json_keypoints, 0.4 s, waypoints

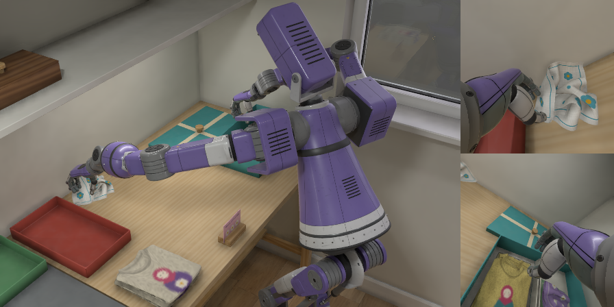R 544 -33 183, 5 2 -100, 94 33 5, 44, tips 15 18 124, 21 76 125, 4 77 125, -12 77 122. L 584 605 54, 8 6 -99, -80 -59 -10, 41, tips 14 -18 124, 21 -75 126, 4 -73 125, -12 -73 122. Base. Camera -1077 965 1281, 72 -42 -55, -51 -86 0
{"right": {"points": [537.5, -34.8, 303.0, 513.3, -43.6, 181.5, 573.7, -22.3, 184.9], "thumb": [15.4, 17.6, 123.7], "index": [20.6, 76.4, 125.1], "middle": [4.2, 77.0, 124.8], "ring": [-12.4, 77.5, 121.7]}, "left": {"points": [573.7, 597.7, 173.4, 559.5, 587.1, 50.9, 607.9, 623.1, 57.2], "thumb": [14.2, -18.2, 124.3], "index": [21.4, -74.8, 125.9], "middle": [3.6, -72.9, 125.4], "ring": [-12.5, -73.4, 121.6]}, "base": [0.0, 0.0, 0.000]}

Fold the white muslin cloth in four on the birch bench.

{"right": {"points": [538.0, -35.5, 302.9, 513.9, -44.4, 181.4, 573.9, -22.5, 184.7], "thumb": [15.5, 17.4, 123.7], "middle": [4.2, 77.1, 124.8], "ring": [-12.4, 76.8, 121.7]}, "left": {"points": [587.4, 608.6, 156.0, 567.0, 593.9, 34.5, 618.3, 630.1, 37.8], "thumb": [15.1, -18.6, 124.4], "index": [21.2, -75.9, 125.9], "middle": [3.9, -75.3, 125.1], "ring": [-12.7, -75.4, 121.7]}, "base": [0.0, 0.1, 0.000]}
